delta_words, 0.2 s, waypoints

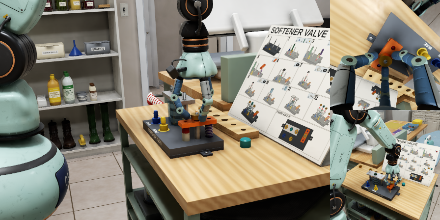R 64 253 876, -1 100 0, -36 0 93, 34, tips 0 -25 146, 22 12 146, -22 13 147. Base. Camera 340, -1 26 96, 100 5 0

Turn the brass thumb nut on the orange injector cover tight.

R right 0 ccw 16 close 1t500500500i500500500m500500500 B500500500
